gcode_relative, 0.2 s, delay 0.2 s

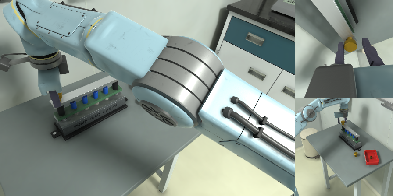R 738 230 147, 0 0 -100, -94 34 0, 41. Camera 297 335 527, 50 -52 -69, -65 -75 8

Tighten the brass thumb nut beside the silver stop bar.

G91 G1 X1.6 Y-1.0 Z12.9
